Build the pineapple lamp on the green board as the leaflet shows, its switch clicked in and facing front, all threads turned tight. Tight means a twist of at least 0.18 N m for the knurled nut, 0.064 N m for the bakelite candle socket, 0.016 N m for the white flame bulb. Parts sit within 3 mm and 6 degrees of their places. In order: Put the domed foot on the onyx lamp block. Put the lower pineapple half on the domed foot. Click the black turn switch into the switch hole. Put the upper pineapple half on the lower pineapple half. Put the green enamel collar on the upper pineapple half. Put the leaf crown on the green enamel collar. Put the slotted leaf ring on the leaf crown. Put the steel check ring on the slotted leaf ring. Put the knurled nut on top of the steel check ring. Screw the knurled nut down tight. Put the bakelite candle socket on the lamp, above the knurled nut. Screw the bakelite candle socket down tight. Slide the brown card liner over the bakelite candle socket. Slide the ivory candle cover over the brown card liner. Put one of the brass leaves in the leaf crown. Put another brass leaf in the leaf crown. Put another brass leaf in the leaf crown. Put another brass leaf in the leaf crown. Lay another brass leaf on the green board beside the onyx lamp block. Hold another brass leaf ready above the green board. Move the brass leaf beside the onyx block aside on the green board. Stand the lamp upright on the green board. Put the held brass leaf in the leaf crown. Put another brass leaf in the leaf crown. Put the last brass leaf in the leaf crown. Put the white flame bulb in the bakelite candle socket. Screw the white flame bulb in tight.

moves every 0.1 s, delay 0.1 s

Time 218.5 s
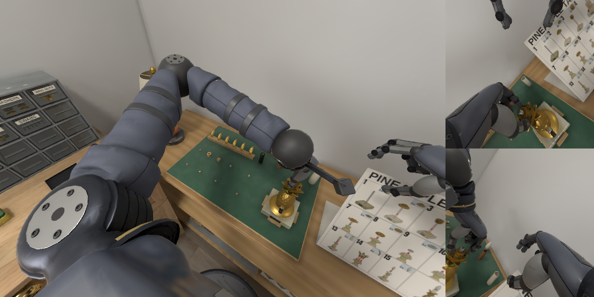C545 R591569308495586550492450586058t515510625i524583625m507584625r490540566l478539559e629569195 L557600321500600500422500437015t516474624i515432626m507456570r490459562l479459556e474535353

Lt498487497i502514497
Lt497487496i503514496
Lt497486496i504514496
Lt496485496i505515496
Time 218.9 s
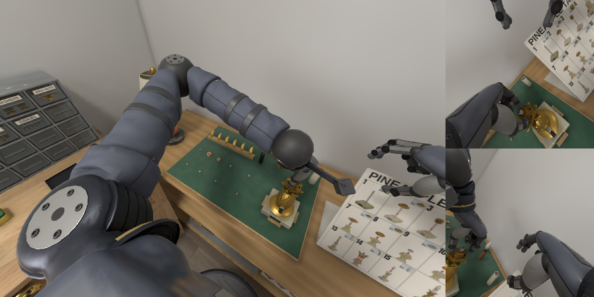C545 R591569308495586550492450586058t515510625i524583625m507584625r490540566l478539559e629569195 L557599321500600500422500437011t514471625i516434626m507456570r490459562l479459556e474535354

Lt495484497i505515496
Lt495483497i504516496
Lt495482497i503516496
Lt496482497i501515496
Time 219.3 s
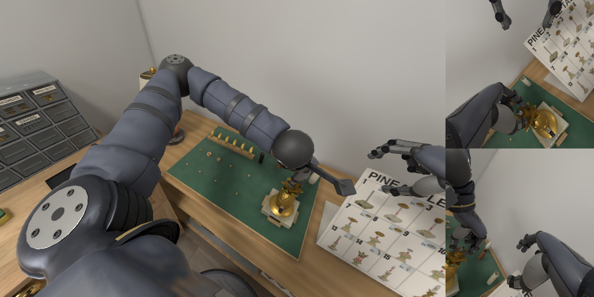C545 R591569308495586550492449586058t515510625i524583625m507584625r490540566l478539559e628569195 L557599321500600500422500437008t511470625i524438626m507456570r490459562l479459556e474535354

Lt497482497i499514496
Lt489497498i504498500
Lt488500498i506494501
Lt490502498i504493501
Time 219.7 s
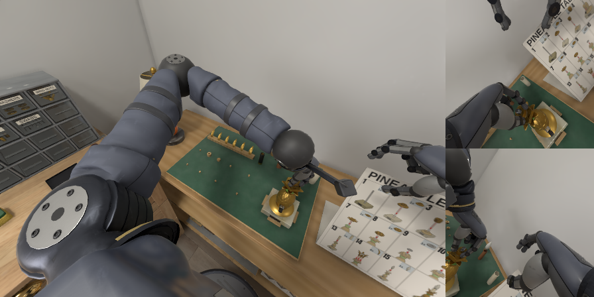C545 R591569308495586550492449586058t515510625i524583625m507584625r490540566l478539559e629569195 L557599320500600500422500438003t504467625i529443625m507456570r490459562l479459556e474535354

Lt502505499i498492500
Lt511508500i490491500
Lt516508500i484492500
Lt514504500i487497500
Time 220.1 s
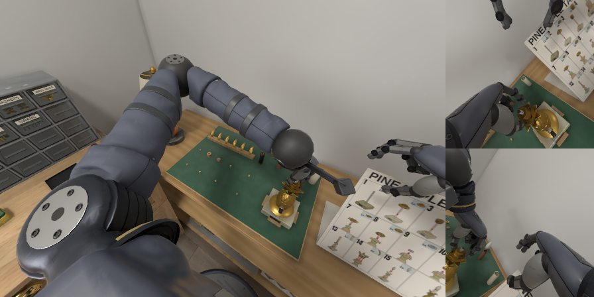C545 R591569308495586550492450586058t515510625i524583625m507584625r490540566l478539559e629569195 L557599321500600500422500437014t506473624i525432626m507456570r490459562l479459556e474535354

Lt508497499i493504499
Lt503489498i499512498
Lt501485497i501515497
Lt498486497i502514497
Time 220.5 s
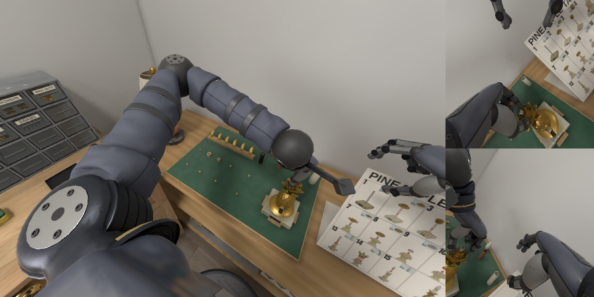C545 R591569308495586550492450586058t515510625i524583625m507584625r490540566l478539559e629569195 L557600321500600500422500437012t516472624i515434625m507456570r490459562l479459556e474535353

Lt497487497i503514497
Lt497486497i504514497
Lt496485497i504514496
Lt496484497i505515496
Lt495483497i505516496
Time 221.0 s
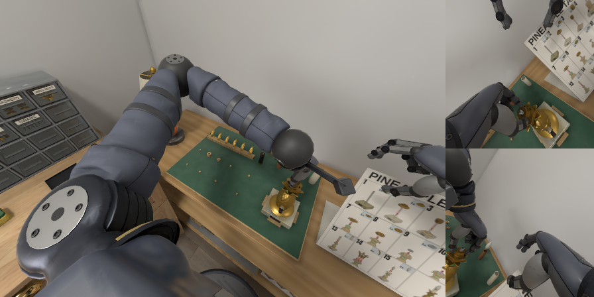C545 R591569308495586550492450586058t515510625i524583625m507584625r490540566l478539559e629569195 L557599321500600500422500437011t514471625i517434626m507456570r490459562l479459556e474535354

Lt495482497i504516496
Lt496482497i501516496
Lt497482497
Lt490496498i503499500
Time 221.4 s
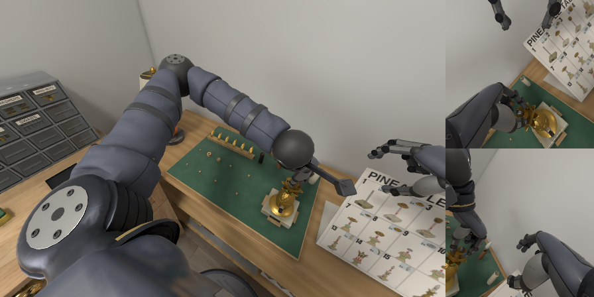C545 R591569308495586550492449586058t515510625i524583625m507584625r490540566l478539559e629569196 L557599320500600500422500438004t510468626i526441625m507456570r490459562l479459556e474535354

Lt488499498i505496500
Lt489500498i506495500
Lt498503499i501494500
Lt508507500i493492501
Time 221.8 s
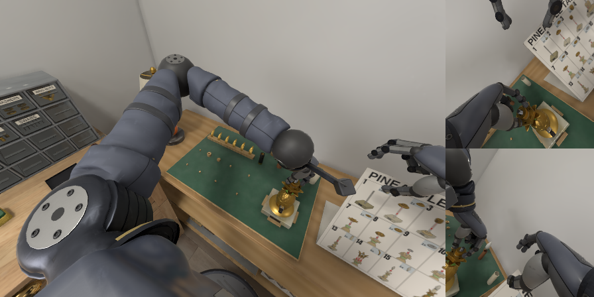C545 R591569308495586550492449586058t515510625i524583625m507584625r490540566l478539559e629569195 L557599321500600500422500437004t499467625i530440625m507456570r490459562l479459556e474535354

Lt515509500i486491500
Lt516506500i485494500
Lt510500500i490501500
Lt505492499i497509499
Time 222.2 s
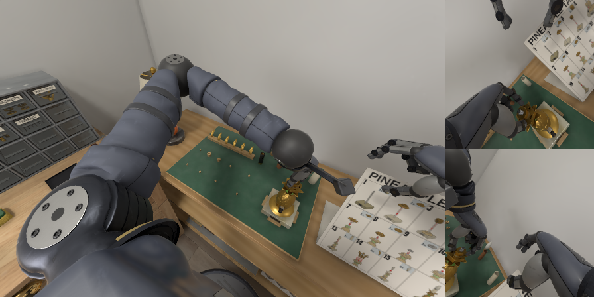C545 R591569308495586550492449586058t515510625i524583625m507584625r490540566l478539559e629569195 L557599321500600500422500437017t512475625i519430626m507456570r490459562l479459556e474535354

Lt502486497i501515497
Lt498486497i502515497
hold
Lt497486497i503514497
Lt497486497i504514496
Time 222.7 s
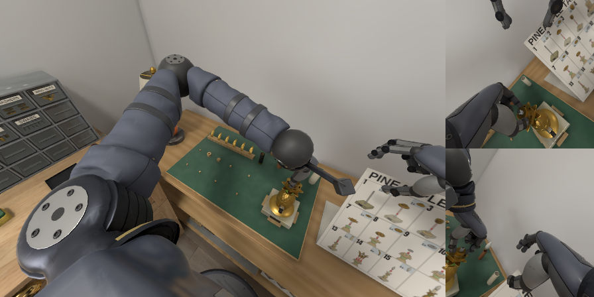C545 R591569308495586550492450586058t515510625i524583625m507584625r490540566l478539559e629569195 L557600321500600500422500437011t515472625i515434626m507456570r490459562l479459556e474535354

Lt496485496i505515495
Lt495483496i505515495
Lt495482497i505516496
Lt495482497i502516496
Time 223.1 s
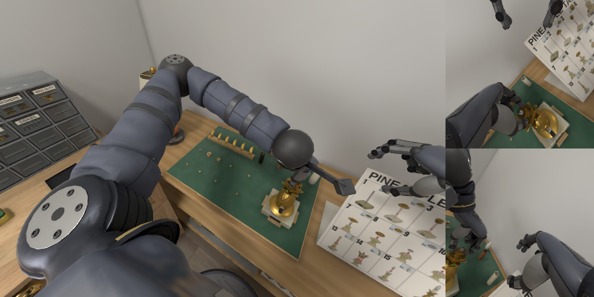C545 R591569308495586550492449586058t515510625i524583625m507584625r490540566l478539559e629569195 L557599321500600500422500437010t513471625i521436626m507456570r490459562l479459556e474535354

Lt496482497i500515496
Lt490495498i503501500
Lt489498499i505498501
Lt489500499i506495501
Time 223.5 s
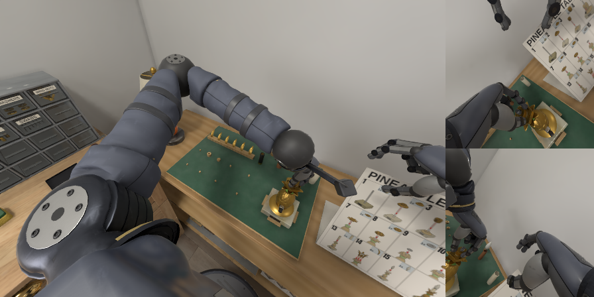C545 R591569308495586550492449586058t515510625i524583625m507584625r490540566l478539559e629569196 L557599320500600500422500438003t507468626i527443625m507456570r490459562l479459556e474535354

Lt496501499i502495500
Lt505505500i496493500
Lt513508500i488491500
Lt517507500i485493500
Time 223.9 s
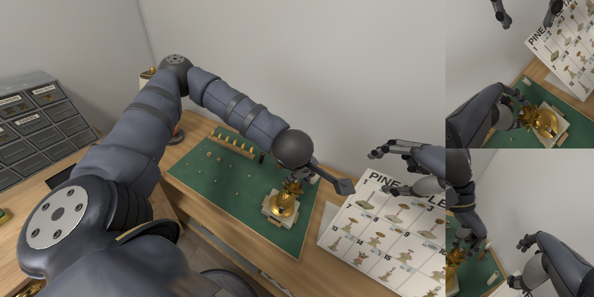C545 R591569308495586550492450586058t515510625i524583625m507584625r490540566l478539559e629569195 L557600321500600500422500437008t499469625i531436626m507456570r490459562l479459556e474535353

Lt513503499i488498499
Lt507495499i495506499
Lt502488498i499513498
Lt501485497i502515497
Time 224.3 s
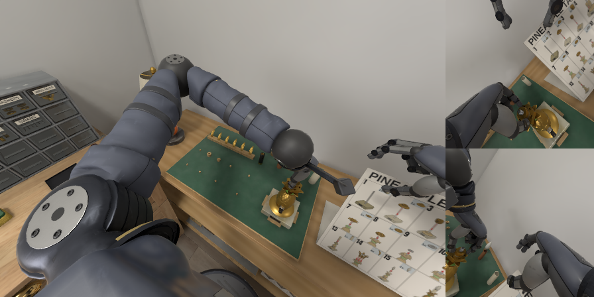C545 R591569308495586550492450586058t515510625i524583625m507584625r490540566l478539559e629569195 L557600321500600500422500437015t516474624i515432625m507456570r490459562l479459556e474535353

Lt497487497i502514497
Lt497487497
Lt496486496i503514496
Lt496485496i505514496
Lt496484497i506515496
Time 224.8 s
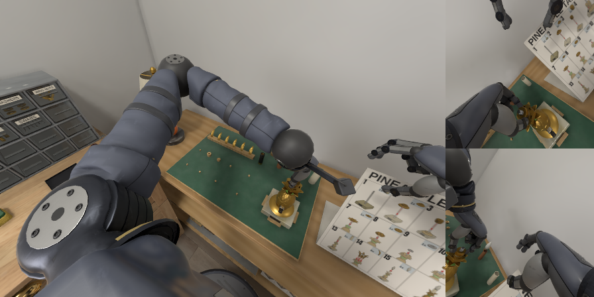C545 R591569308495586550492449586058t515510625i524583625m507584625r490540566l478539559e629569195 L557599321500600500422500437011t514471625i516434626m507456570r490459562l479459556e474535354

Lt495483497i505516496
Lt495482497i502516496
Lt496482497i500515496
Lt497482497i499514496
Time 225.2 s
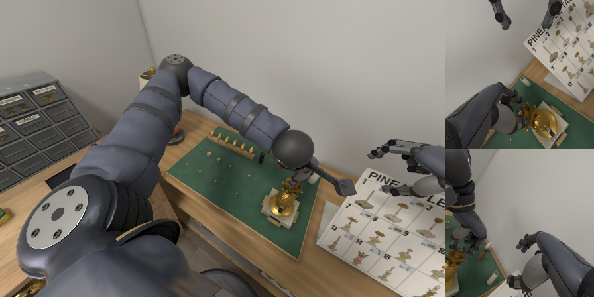C545 R591569308495586550492449586058t515510625i524583625m507584625r490540566l478539559e629569195 L557599320500600500422500437007t511469626i525439626m507456570r490459562l479459556e474535354

Lt489496498i504499500
Lt488499498i506496501
Lt490500498i505494501
Lt500504499i499493500
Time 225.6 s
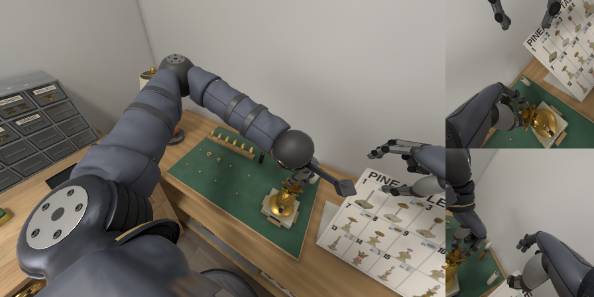C545 R591569308495586550492449586058t515510625i524583625m507584625r490540566l478539559e629569195 L557599321500600500422500437004t501468625i530441625m507456570r490459562l479459556e474535354

Lt509508500i491491500
Lt515508500i485492500
Lt515506500i486495500
Lt510498499i492502499
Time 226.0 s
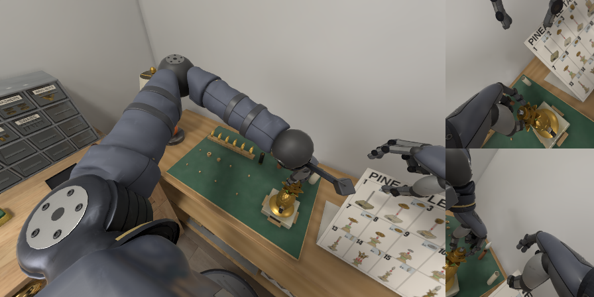C545 R591569308495586550492449586058t515510625i524583625m507584625r490540566l478539559e629569195 L557599321500600500422500437015t507473625i523431626m507456570r490459562l479459556e474535354

Lt504490498i498510498
Lt501485497i501516497
Lt497486497i502514497
Li502514497
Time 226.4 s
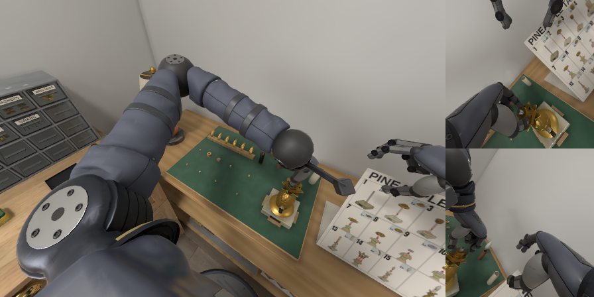C545 R591569308495586550492450586058t515510625i524583625m507584625r490540566l478539559e629569195 L557600321500600500422500437012t516472624i515434625m507456570r490459562l479459556e474535354

Lt497486497i504514497
Lt497486497i505514496
Lt496484497i505515496
Lt495483497i504516496
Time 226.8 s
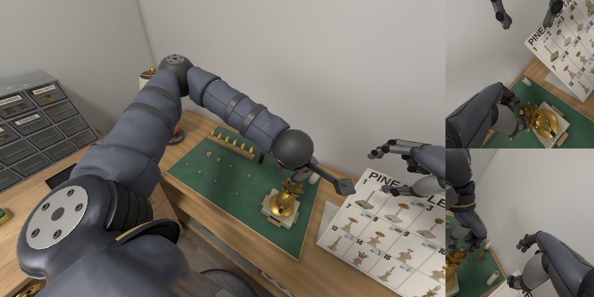C545 R591569308495586550492449586058t515510625i524583625m507584625r490540566l478539559e629569195 L557599321500600500422500437011t514471625i518434626m507456570r490459562l479459556e474535354

Lt495482497i503516496
Li502516496
Lt496482497i500515496
Lt490495498i504501500
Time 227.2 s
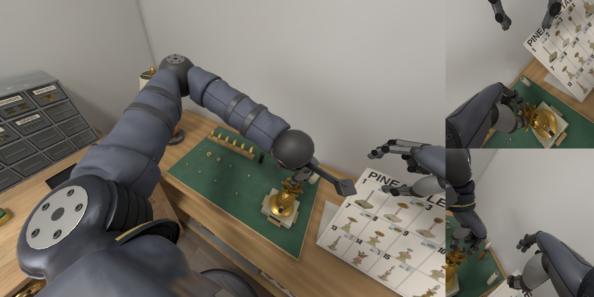C545 R591569308495586550492449586058t515510625i524583625m507584625r490540566l478539559e628569195 L557599320500600500422500437007t511469626i525439626m507456570r490459562l479459556e474535354

Lt488498498i505497500
Lt489500498i505494500
Lt497502499i501494500
Lt506507500i494492500
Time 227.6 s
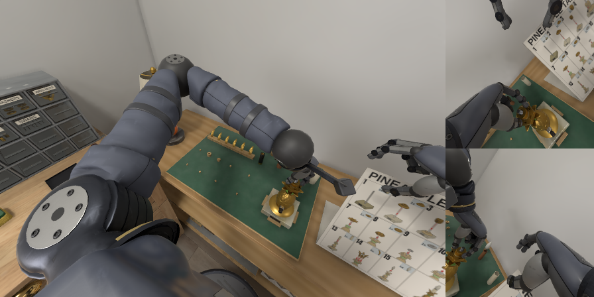C545 R591569308495586550492450586058t515510625i524583625m507584625r490540566l478539559e629569195 L557599321500600500422500437004t498467624i531440625m507456570r490459562l479459556e474535353

L500500499t514508500i487492500
Lt516507500i484494500
Lt512501499i490499500
Lt506493499i496507500
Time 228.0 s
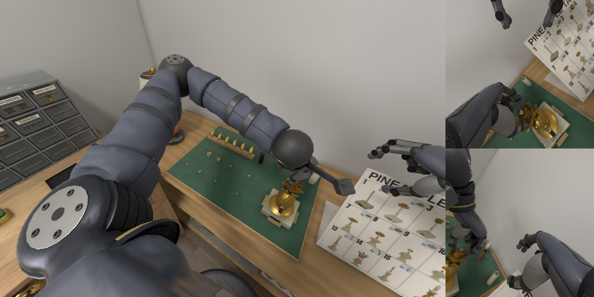C545 R591569308495586550492449586058t515510625i524583625m507584625r490540566l478539559e629569195 L557600321500600500422500437016t511475624i519430625m507456570r490459562l479459556e474535354

Lt502486498i501514498
Lt501485497i502515497
Lt497487497
Li503514496
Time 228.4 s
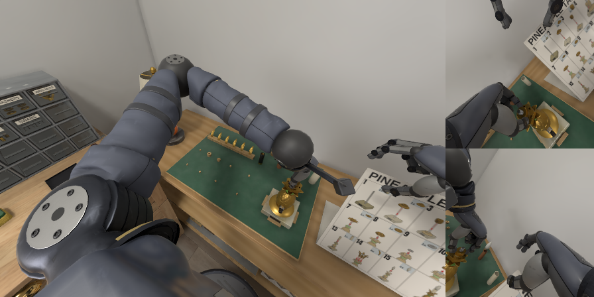C545 R591569308495586550492449586058t515510625i524583625m507584625r490540566l478539559e629569195 L557600321500600500422500437011t516471624i515434626m507456570r490459562l479459556e474535354

Lt496486497
Lt496485497i504515496
Lt495484497i505515496
Lt495483497i505516496
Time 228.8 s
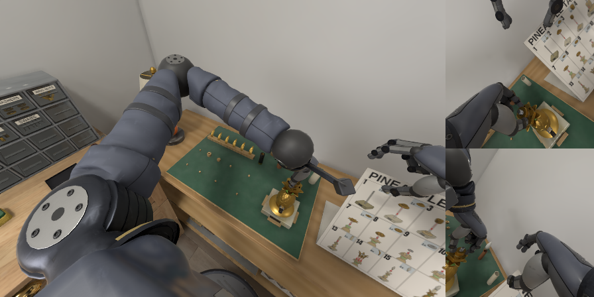C545 R591569308495586550492449586058t515510625i524583625m507584625r490540566l478539559e629569195 L557600321500600500422500437011t513471625i519434626m507456570r490459562l479459556e474535354

Lt495482497i503516496
Lt496482497i501515496
Lt497482496i499514496
Lt490497498i505498500
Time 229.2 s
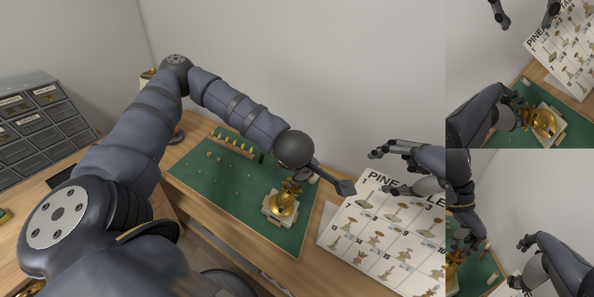C545 R591569308495586550492449586058t515510625i524583625m507584625r490540566l478539559e629569196 L557599320500600500422500438004t509468626i527443625m507456570r490459562l479459556e474535354

Lt488500498i506494501
Lt490501499i504493501
Lt501504499i498492500
Lt511508500i490492500
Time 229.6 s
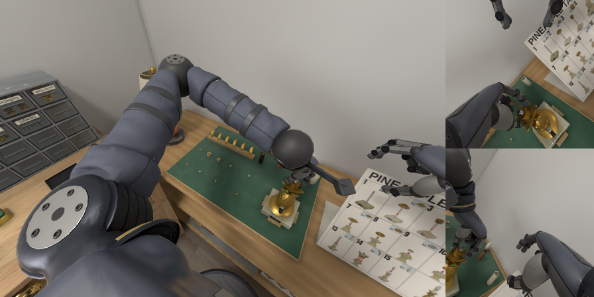C546 R591569308495586550492450586058t515510625i524583625m507584625r490540566l478539559e629569195 L557600321500600500422500437006t497468625i532438626m507456570r490459562l479459556e474535353

Lt517508499i485493500
Lt514504499i487497500
Lt508497499i493504499
Lt503489498i499511498
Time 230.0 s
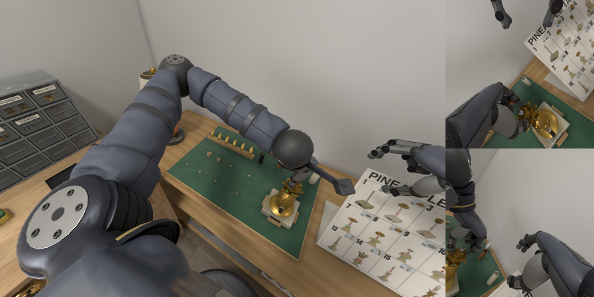C545 R591569308495586550492449586058t515510625i524583625m507584625r490540566l478539559e629569195 L557600321500600500422500437017t515475624i516430626m507456570r490459562l479459556e474535354

Lt501485497i501515497
Lt498486497i502514497
Lt497487497
Lt497486497i504514497
Lt496485497i504514496
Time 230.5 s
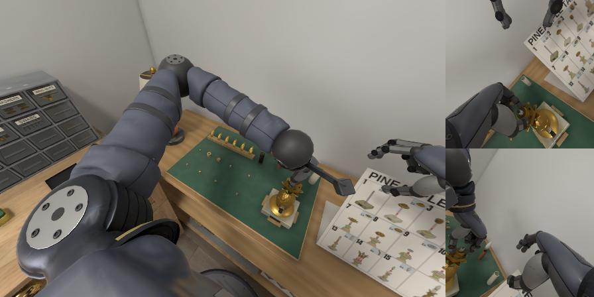C545 R591569308495586550492449586058t515510625i524583625m507584625r490540566l478539559e629569195 L557600321500600500422500437011t515471624i515434625m507456570r490459562l479459556e474535354

Lt495484497i505515496
Lt495483497i505516496
Lt495482497i504516496
Lt496482497i501516496
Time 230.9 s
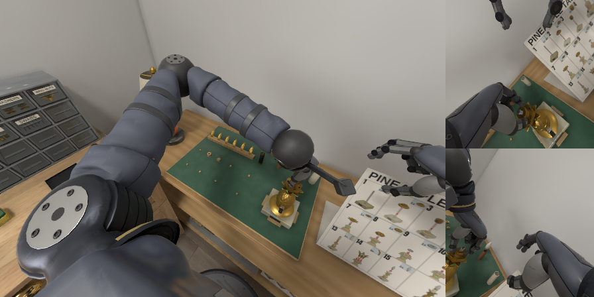C545 R591569308495586550492449586058t515510625i524583625m507584625r490540566l478539559e629569195 L557599321500600500422500437010t513471625i521435626m507456570r490459562l479459556e474535354

Li499514496
Lt490496498i503499500
Lt488499498i505496500
Li505494501
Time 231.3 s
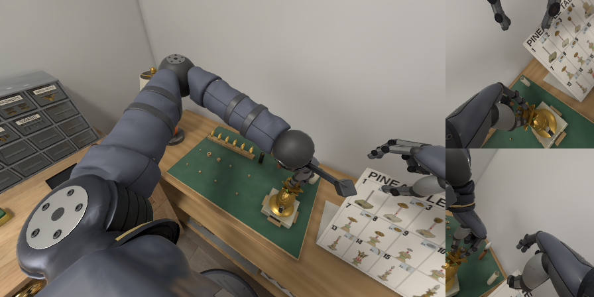C545 R591569308495586550492449586058t515510625i524583625m507584625r490540566l478539559e629569196 L557599320500600500422500438003t507467626i528444625m507456570r490459562l479459556e474535354

Lt498502499i501494500
Lt508507500i493492500
Lt515509500i486492500
Lt516507500i485494500
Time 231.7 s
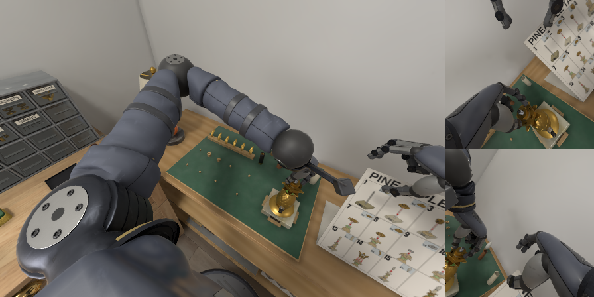C545 R591569308495586550492450586058t515510625i524583625m507584625r490540566l478539559e629569195 L557600321500600500422500437009t501470624i529435625m507456570r490459562l479459556e474535353

Lt510500500i490501500
Lt505492499i497509499
Lt501485497i501515497
Lt498486497i502515497
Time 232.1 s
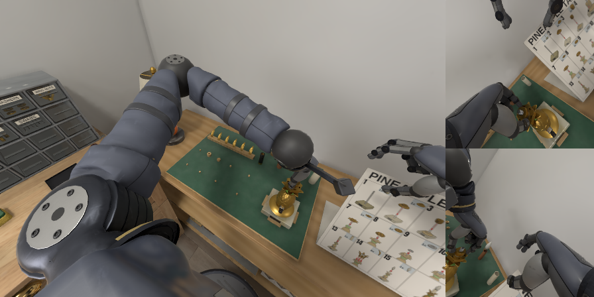C545 R591569308495586550492450586058t515510625i524583625m507584625r490540566l478539559e629569195 L557600321500600500422500437016t516474624i515431626m507456570r490459562l479459556e474535354

hold
Lt497486497i503514497
Lt497486496i505514496
Lt496484497i506515496
Lt495483497i505515496
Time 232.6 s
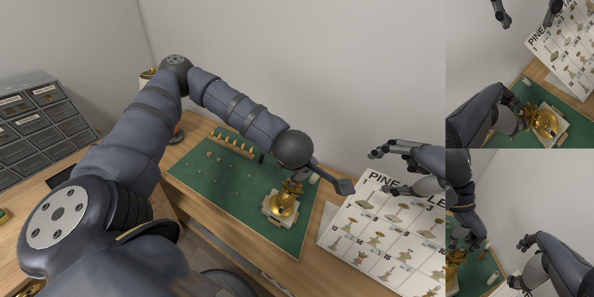C545 R591569308495586550492449586058t515510625i524583625m507584625r490540566l478539559e629569195 L557600321500600500422500437011t514472625i516434626m507456570r490459562l479459556e474535354

Lt495482497i503516496
Lt496482497i502516496
Lt496482497i500515496
Lt490495498i504501500
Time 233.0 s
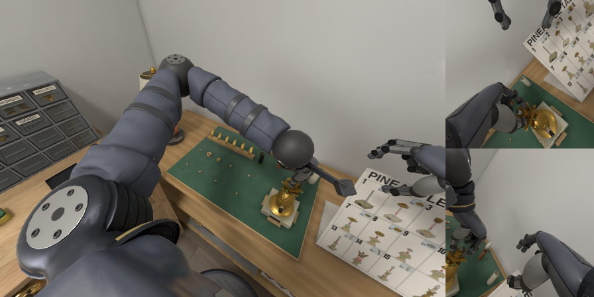C545 R591569308495586550492449586058t515510625i524583625m507584625r490540566l478539559e629569196 L557599320500600500422500438006t510469626i526440626m507456570r490459562l479459556e474535354

Lt489498498i504497500
Lt489499498i505495500
Lt496501499i502495500
Lt505506500i496493500
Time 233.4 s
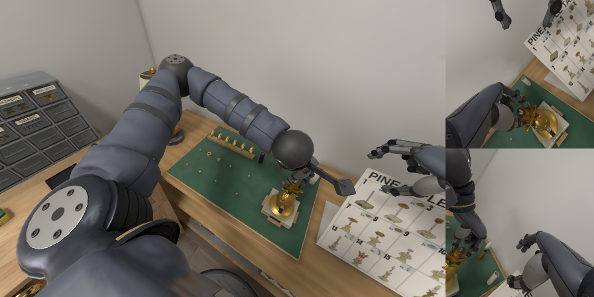C545 R591569308495586550492450586058t515510625i524583625m507584625r490540566l478539559e629569195 L557600321500600500422500437004t498467624i531440625m507456570r490459562l479459556e474535353

Lt513508500i489492500
Lt517507500i485493500
Lt513503499i488498500
Lt507495499i494505500
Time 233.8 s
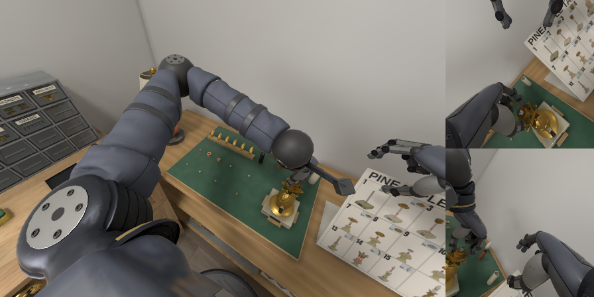C545 R591569308495586550492449586058t515510625i524583625m507584625r490540566l478539559e629569195 L557600321500600500422500437016t510474625i521431625m507456570r490459562l479459556e474535354

Lt502488498i499513498
Lt501485497i502515497
Lt497487497i502514497
Lt497487497i503514497
Lt496486497i504514496
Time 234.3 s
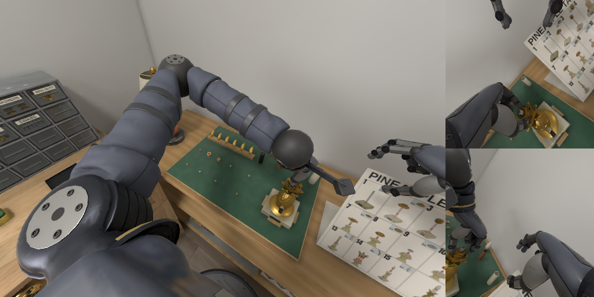C545 R591569308495586550492449586058t515510625i524583625m507584625r490540566l478539559e629569195 L557600321500600500422500437011t516471624i515434626m507456570r490459562l479459556e474535354

Lt496485497i505515496
Lt495484497i505515496
Lt495483497i504516496
Lt495482497i502516496
